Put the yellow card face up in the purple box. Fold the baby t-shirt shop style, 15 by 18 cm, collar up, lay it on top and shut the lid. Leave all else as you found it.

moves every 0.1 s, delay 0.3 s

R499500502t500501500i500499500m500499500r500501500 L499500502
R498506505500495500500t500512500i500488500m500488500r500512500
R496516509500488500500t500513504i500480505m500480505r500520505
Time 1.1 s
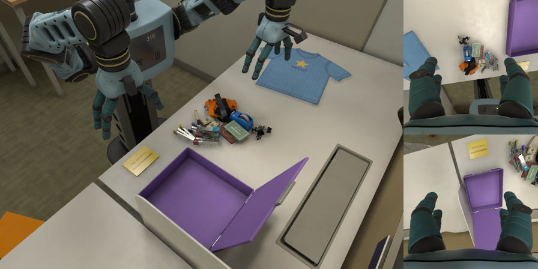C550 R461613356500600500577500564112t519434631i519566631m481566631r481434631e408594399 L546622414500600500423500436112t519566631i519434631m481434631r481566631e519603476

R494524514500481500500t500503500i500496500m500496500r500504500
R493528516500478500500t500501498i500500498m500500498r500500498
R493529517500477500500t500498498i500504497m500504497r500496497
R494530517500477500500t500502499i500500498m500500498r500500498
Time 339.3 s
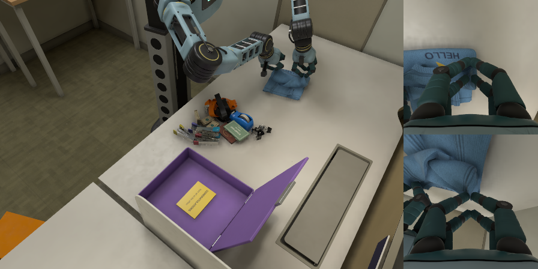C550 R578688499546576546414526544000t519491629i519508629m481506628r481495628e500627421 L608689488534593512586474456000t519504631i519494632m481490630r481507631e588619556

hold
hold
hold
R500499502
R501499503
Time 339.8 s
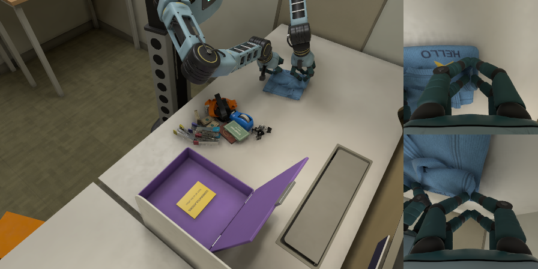C550 R577690498546576546414526544000t519491629i519508629m481506628r481495628e499628421 L608691487534593512586474456000t519504631i519494632m481490630r481507631e588620555

hold
hold
R499500501
hold
hold
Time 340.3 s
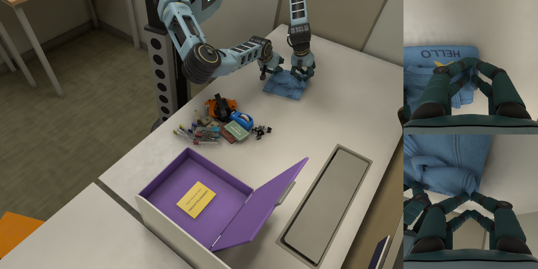C550 R578690498546576546414526544000t519491629i519508629m481506628r481495628e500628422 L608691487534593512586474456000t519504631i519494632m481490630r481507631e588620555

Rt500511495i500482490m500485491r500515491 Lt500485491i500524485m500521489r500478487
Rt500502498i500494496m500496497r500503497 Lt500498496i500509493m500509495r500492494
Rt500492502i500508501m500510502r500489502 Lt500512499i500491498m500494500r500508499
Rt500488502i500513502m500515503r500485503 Lt500516500i500484500m500488501r500513500
Rt500487503i500515503r500486503 Li500485501m500487502r500514501
Rt500494501i500509502 Lt500507501m500492501r500509501
Ri500504500
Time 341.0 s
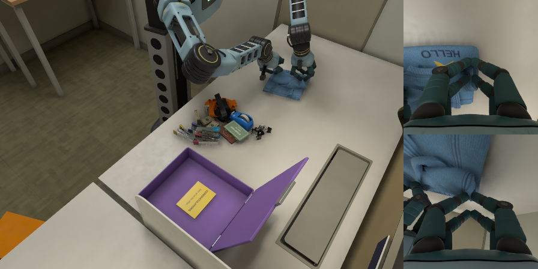C550 R577690498546576546414526544003t519489629i519508629m481507628r481493628e500628422 L608691487534593512586474456000t519508630i519494630m481490629r481509630e588620555

Lr500501500
hold
hold
hold
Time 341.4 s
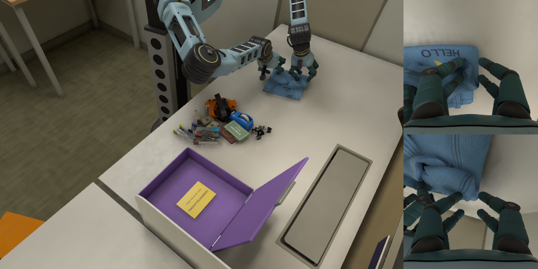C550 R577690498546576546414526544027t519479631i519521631m481520631r481479631e500628422 L608691487534593512586474456026t519521631i519479631m481479631r481521631e588620555

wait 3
R502489504495502503500 L501489503500500503500
R505480509491503507500t500504500i500496500m500497500r500504500 L503480507501501507500t500496500i500504500m500504500r500496500
R512480521487504510500t500505498i500494498m500493498r500508498e544487520 L509480519501501510500t500496499i500507498m500506498r500493498
R519488532485504513500t500505500i500496500m500495500r500505500e558489533 L515488530500501512500t500496500i500504500m500504500r500496500
R522501536484504514500t500504500i500496500m500496500r500504500e562493544 L517501535499500512500t500496500i500504500m500503500r500496500
R520510533485504513500e555497548 L515510532499500511500i500502501m500502501r500497501
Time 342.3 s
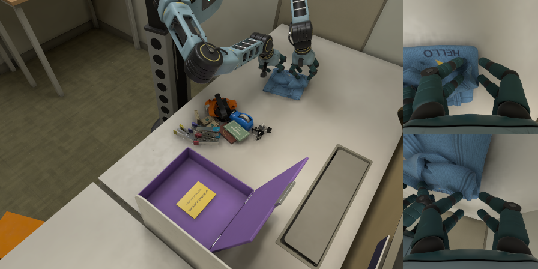C550 R578687499544579542414525544025t519479631i519521631m481520631r481479631e502627422 L608689488532594512587477456024t519520631i519480631m481479631r481521631e588619556

R512515522488503510500t500502499m500497499r500504499 L508514522i500502500m500502500r500498500
R505514511492502506500t500508497i500489496m500488495r500513495 L503514511500500504500t500493497i500511496m500511496r500488496
R501514504495501503500t500502499i500497499m500497499r500504499 L500514504t500497499i500504499m500504499r500495499
R499514501496501501500t500506498i500491497m500491497r500509497 L499513500t500493497i500511495m500511496r500488495
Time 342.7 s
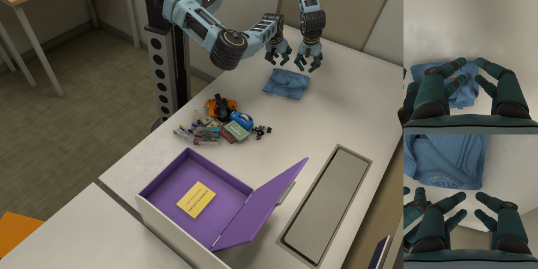C550 R585687509532591525412519544014t519485631i519516630m481515631r481485631e522624435 L613687498518598512589489455014t519515631i519485631m481484631r481515631e593618566

R496512494t500496502i500504503m500506503r500493503 L496511493t500503502i500495502m500496502r500505502
R493508487 L493508486t500504502
R490505481i500506502r500493502 L490505482
R489502480500500500500 L488502480
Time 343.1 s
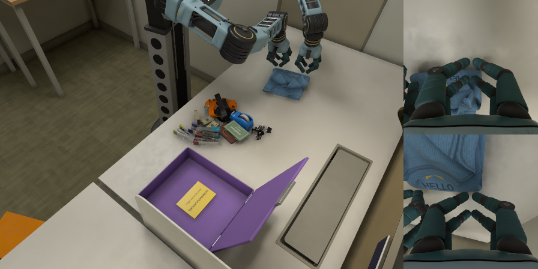C550 R586692512527595517412517544003t519490629i519509629m481508628r481493629e527625442 L614693501515598512589492455002t519510629i519492629m481491629r481507629e593621568

R489501480 L488501480
R489501481 L489500481
R489501481 L489500481r500501500
R490500482 L490500482
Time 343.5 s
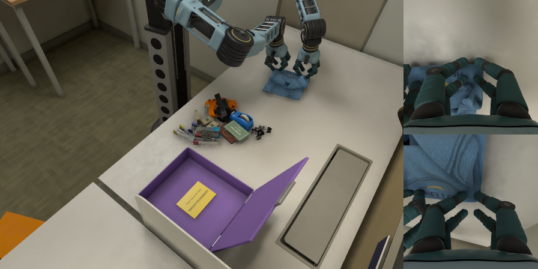C550 R584694506527595515412518545011t519486631i519514631m481513631r481486631e524625438 L611695495515598512589492455011t519514631i519487631m481487630r481513631e591622562

R493500487 L493500487
L496499494
hold
hold
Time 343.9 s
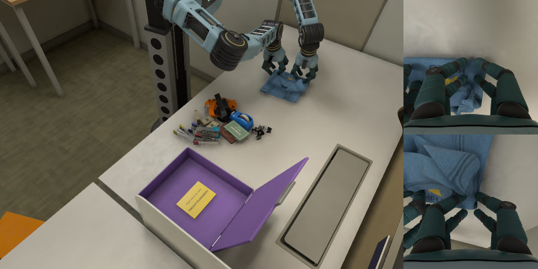C550 R580695500527595516412518545012t519486631i519514631m481514631r481486631e519625433 L608695488515598512589492455011t519514631i519486631m481486631r481514631e587623555

R499499501
hold
hold
hold
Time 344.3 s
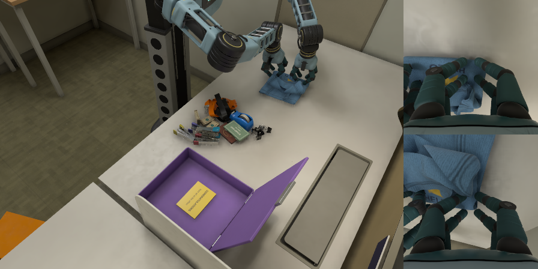C550 R580695498527595516412518545012t519486631i519514631m481514631r481486631e518625432 L607695487515598512589492455011t519514631i519486631m481486631r481514631e586623554

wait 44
R504491511499502501500t500497500i500503500m500503500r500497500 L506490506501502502500t500503500i500497500m500497500r500503500
R508483519498504501500t500495500i500505500m500505500r500495500 L512482510503504504500t500505500i500495500m500495500r500505500
R509483522498505502500 L515482509504505507500t500505500
R507489517498505503500 L513489504505505509500
R505495513499505504500 L511495498506505510500
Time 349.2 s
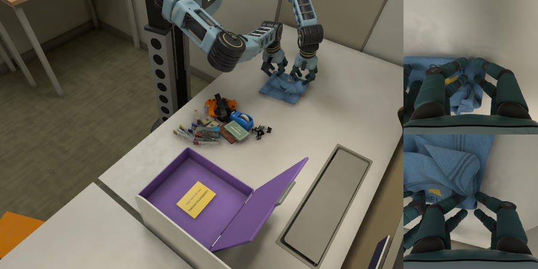C550 R580694499527595515412517545013t519485631i519515631m481514631r481485631e519625432 L607695487514598512589492455013t519514631i519486631m481486631r481515631e587623554

R504497510499505504500 L509497496506505509500
L505498498504503506500
L502498500
hold
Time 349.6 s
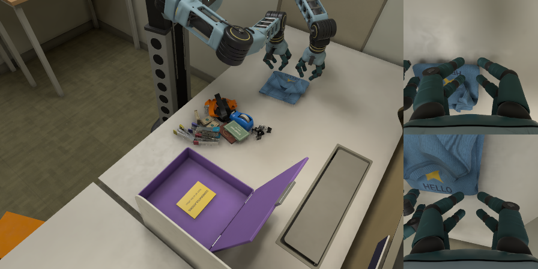C550 R583690505524596511415516550022t519481631i519519631m481519631r481481631e525623438 L612690489506598517586504449022t519519631i519482631m481482631r481519631e585621551

hold
hold
hold
hold
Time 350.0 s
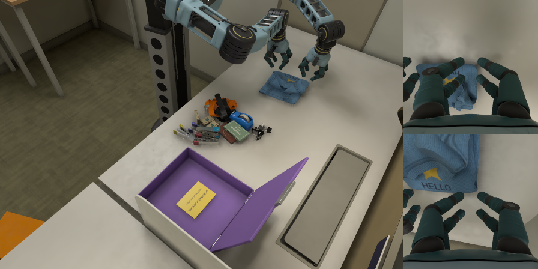C550 R583690506522597510416514552022t519481631i519519631m481519631r481481631e526623440 L614690488501598520584510447022t519519631i519481631m481482631r481519631e581621545

L498500501
R499500500
L498499501
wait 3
R499500500 L499500501
R499502500e501497500 L499502501
R499504500 L499504502
R499506500 L499506502
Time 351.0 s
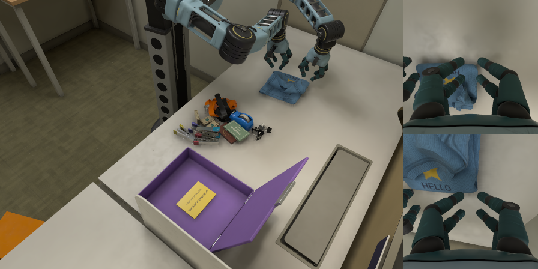C550 R583690506522597510416514552022t519481631i519519631m481519631r481481631e526624440 L614690488501598520584510447022t519519631i519481631m481482631r481519631e581621545

R499506500 L499506502
R499507499 L499506502
R499507499 L500506502
R499507499 L500507502
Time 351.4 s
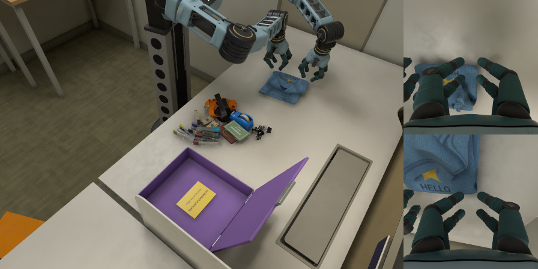C550 R583691506522597510416514552022t519481631i519519631m481519631r481481631e527623440 L614691488501598520585510447022t519519631i519481631m481482631r481519631e581621545

R499507500 L500507502
R499507500 L499506501
R499507500 L499506501
R499506501 L498506501
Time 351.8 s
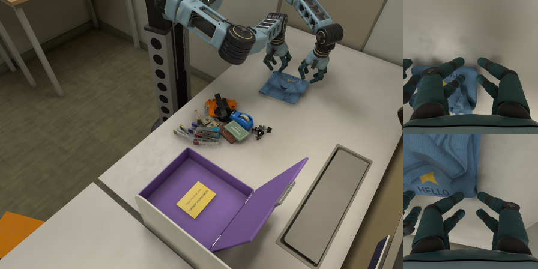C550 R583693505523597510416514552022t519481631i519519631m481519631r481481631e526624440 L614694488501598520584510447022t519519631i519481631m481482631r481519631e580622544

R499506501 L499506502
R499506501 L498506501
R499507500 L499507501
R499507500 L498507501
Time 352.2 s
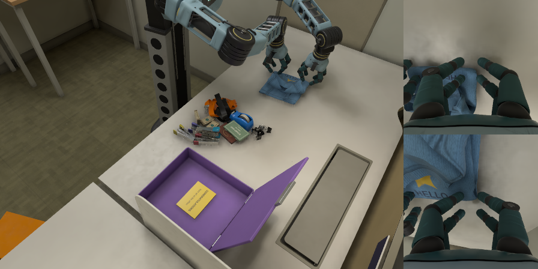C550 R583696505522597510416514552022t519481631i519519631m481519631r481481631e526625440 L614696488501598520584510447022t519519631i519481631m481482631r481519631e578623543

R499507500 L498506502m500499501
R499506501 L498505502
R500500501 L499499502
R500499500
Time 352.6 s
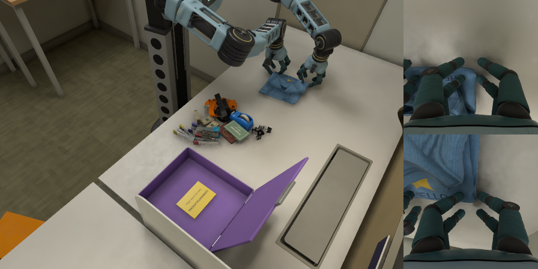C550 R583698505523597510416514552022t519481631i519519631m481519631r481481631e526627441 L614698488501598520584510447022t519519631i519481631m481482630r481519631e576625541

Lm500497501
L499500501m500497501
Lm500497501
hold
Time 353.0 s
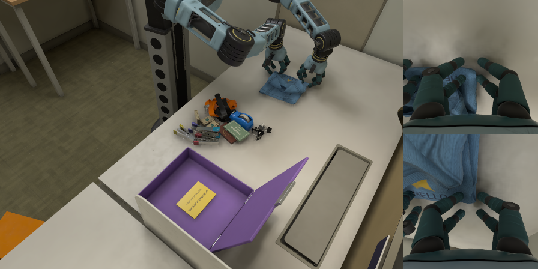C550 R583698505523597510416514552022t519481631i519519631m481519631r481481631e526627441 L614699488501598520584510447022t519519631i519481631m481483631r481519631e576625541

Lm500497501
R499501501
L499501502
hold
Rt500502501i500499501m500498500r500502500 Lt500498500i500502500m500499501r500498500
Rt500503499i500496499m500495498r500505498 Lt500497499i500505499m500504499r500495499
Rt500501500i500499500m500499500r500501500 Lt500499500i500501500m500500501r500499500
Rt500501500i500499500 Lt500496499i500506498m500507498r500493498
Rt500502500i500498500m500498500r500501500 L499501502t500500501i500499501m500500501r500501501
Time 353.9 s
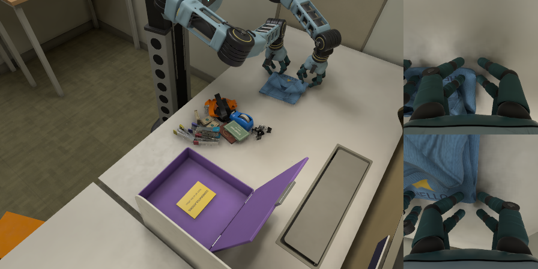C550 R583698505523597510416514552022t519481631i519519631m481518631r481481631e526627441 L614699488501598520584510447021t519519631i519482631m481482631r481519631e576625541

R499502500t500507498i500491497m500491497r500509497 Lr500501501
Rt500511496i500484494m500484494r500516494 Lt500499501i500499501m500500501r500501501
R499501501t500516494i500478490m500478490r500522490 Lt500497499i500504499m500504499r500495499
R499501501t500514494i500482491m500482491r500518491 Lt500498500i500501500m500500501r500498500
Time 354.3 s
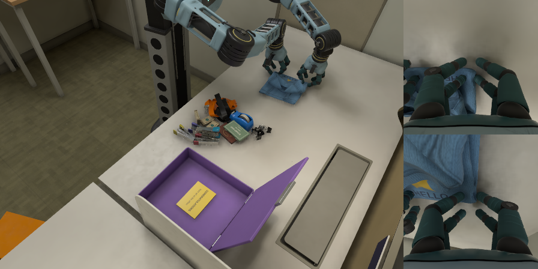C550 R583698505523597510416514552019t519482631i519517631m481517631r481483631e526627441 L614699488501598520584510447014t519516631i519486630m481484630r481514630e576625541

Rt500513495i500485492m500484492r500515492 Lt500496499i500504499m500504499r500495499
Ri500484492r500515492 Lt500499500i500500501m500500501r500499500
L499502501t500497498i500505498m500505498r500495498
Rr500516492 Lt500500501i500500501m500500501r500500501
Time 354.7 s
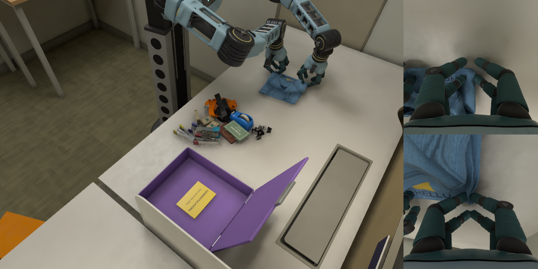C550 R583699505523597510416514552001t519489629i519506627m481505627r481494627e526627441 L614699488501598520584510447012t519514631i519486631m481484631r481513631e576625541

L499501501t500499501i500501501m500501501r500499501
Rt500513494m500484491 Lt500498499i500505498m500506498r500495498
R500502501 Lt500499500i500501500m500501500r500499500
Ri500483491 Lt500497500i500502500m500500501r500498500
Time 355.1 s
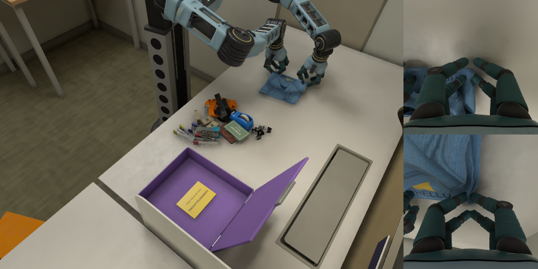C550 R583698505523597510416514552000t519489629i519506628m481505628r481494627e526627441 L614699488501598520584510447008t519512631i519488631m481484631r481512631e576625541

R499501501 Lt500497501i500502501m500499500r500497501
Lt500496500i500503500r500496500
Lt500495500i500504500r500495500
Lt500495500i500504500m500499500r500494500
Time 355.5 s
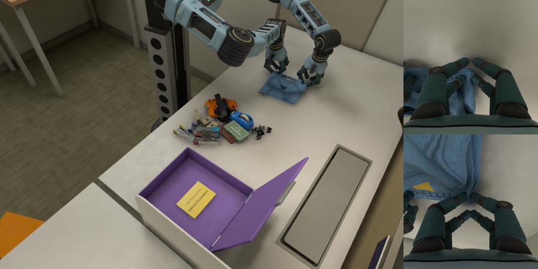C550 R583699505523597510416514552000t519489629i519506628m481505628r481494628e526627441 L614699488501598520584510447003t519510631i519490631m481484631r481510631e576625541

Lt500495500i500504500
Lt500494500i500505500m500499501r500494500
L499501502i500507499
Li500508499m500499501r500496499
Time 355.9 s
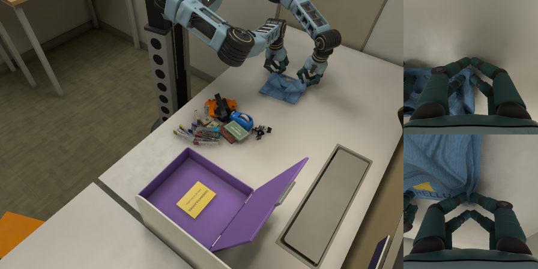C550 R583699505523597510416514552000t519489629i519506628m481505628r481494628e526627441 L614699488501598520584510447000t519506632i519492632m481482630r481506632e576625541

Lt500491496i500512495m500508498r500490495
Lt500485492i500520489m500517494r500482490
Lt500480488i500528482m500525489r500476484
Lt500480488i500529481m500526488r500476484
hold
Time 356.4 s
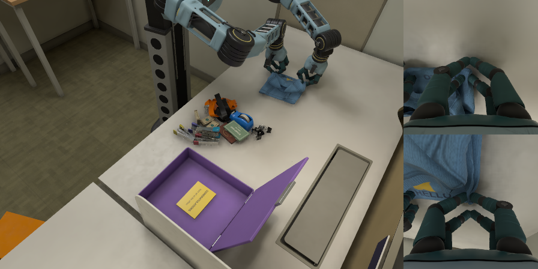C550 R583699505523597510416514552000t519489629i519506628m481505628r481494628e526627441 L614699488501598520584510447000t519504633i519493633m481482631r481501632e576625541

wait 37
R499496501 L499496502
R500490500 L498491502499500499500
R500486500 L498486502
R500483500 L497482502499500499500
R498478499501500500500 L495477501500499498500
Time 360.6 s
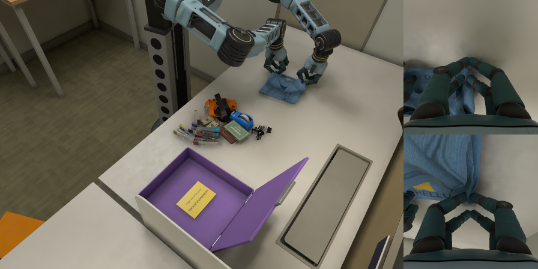C550 R583698505523597510416514552000t519489629i519506628m481505628r481494628e526627441 L614698488501598520584510447000t519503632i519493633m481483630r481500631e576625541

R496473496502499501500 L494472500
R495469495503499501500 L493469498501499498500
R496468494503499501500 L493468497
R496468494503499501500 L493468497501499498500
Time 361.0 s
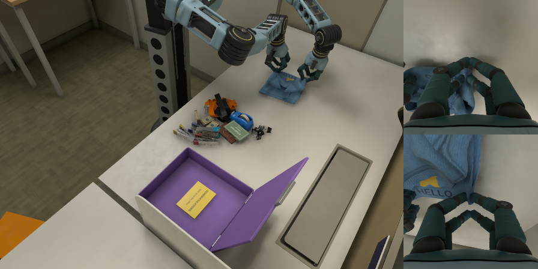C550 R583693505523597511416514552000t519489629i519506628m481505628r481494628e526624439 L614693488502598519585509447000t519503632i519493633m481483630r481500631e581622546

R495468494 L494467498502499498500
R494467495502499500500 L493467498502499498500
R492467495502499500500 L491466497502499497500
R491466495502499499500 L490466496502499497500
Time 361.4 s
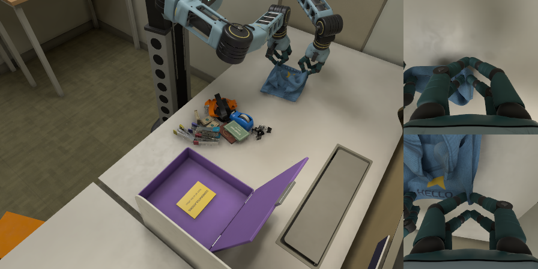C550 R582682503521597514415511552000t519489629i519506628m481505628r481494628e523620435 L612683487504598520585507448000t519503632i519493633m481483630r481500631e584617548

R491466495502498499500 L490465496503499497500
R491465495 L491465496503499497500
R491466495 L491465497503499496500
R492466496501499499500e494484494 L491466497
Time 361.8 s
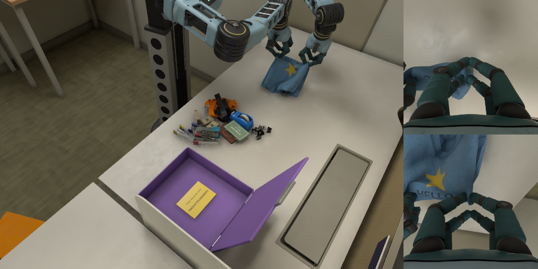C550 R580671501522596517415510551000t519489629i519506628m481505628r481494628e521616432 L609671486507597522586505450000t519503632i519493633m481483630r481500631e584612547

R492468497502499499500e493483493 L491467498501500497500
R493468498e494484494 L492468499501500497500
R493468499502500500500e496489496 L492468499
R493468499502500500500e495489496 L492468499501500497500e495488496
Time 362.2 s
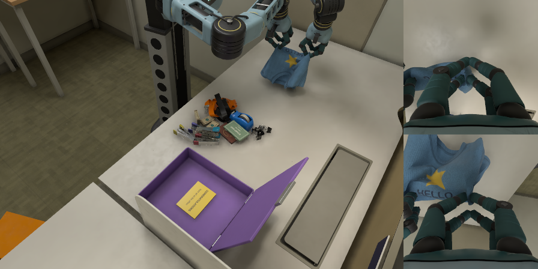C550 R577659499522596519414510550000t519489629i519506628m481505628r481494628e518611429 L607659484511596525587503451000t519503632i519493633m481483630r481500631e583606545

R493470499 L492470499e493479496
R495479499501500499500 L495479500
L497488501500500499500
hold
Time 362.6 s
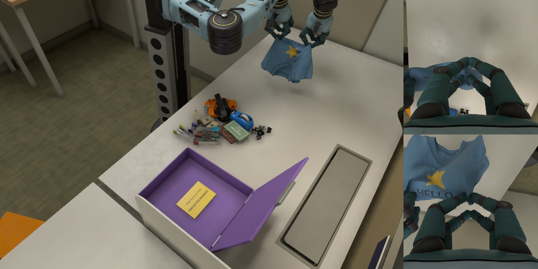C550 R575648498523595521414510550000t519489629i519506628m481505628r481494628e516606427 L604648483514595526587501450000t519503632i519493633m481483630r481500631e582600544

hold
L500500502
hold
hold
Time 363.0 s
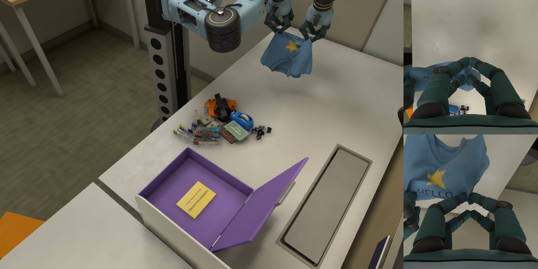C550 R573643498524594522414510550000t519489629i519506628m481505628r481494628e515604426 L603643483516595526587500450000t519503632i519493633m481483630r481500631e581596544

hold
R499499502
hold
hold
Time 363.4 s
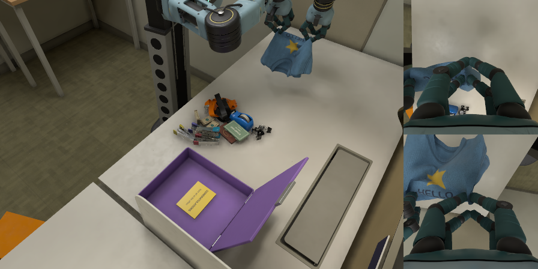C550 R573643498524595522414510550000t519489629i519506628m481505628r481494628e515604426 L603643483516595527587500450000t519503632i519493633m481483630r481500631e581596544

hold
hold
hold
hold
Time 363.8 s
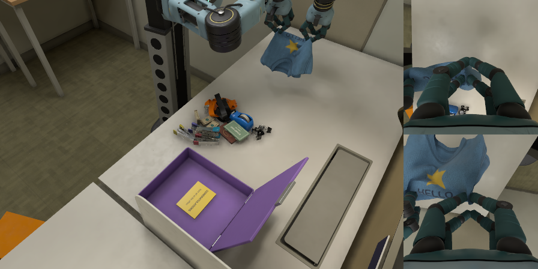C550 R573643498524595522414510550000t519489629i519506628m481505628r481494628e515604426 L603643483515595527587500450000t519503632i519493633m481483630r481500631e581596544

hold
hold
hold
hold
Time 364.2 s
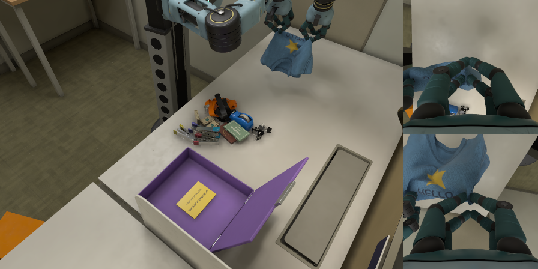C550 R573643498524595522414510550000t519489629i519506628m481505628r481494628e515604426 L603643483515595527587500450000t519503632i519493633m481483630r481500631e581596544

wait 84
R495509493498500501500 L495509493498500500500
R491519485496500502500 L491518484496500500500
R487526478495500503500 L487525477494500500500
R487527476495500503500 L487527476494501501500
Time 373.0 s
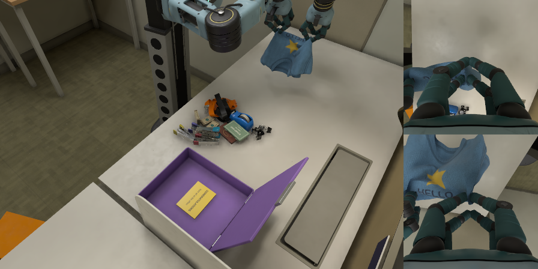C550 R573643498524595522414510550000t519489629i519506628m481505628r481494628e515604426 L603643483515595526587500450000t519503632i519493633m481483630r481500631e581596544

R488528480495500503500 L488528480494501501500
R491528484496500502500 L491528485495500500500
R492529488496500502500 L492529488496500500500
R494528492 L494528492496500500500
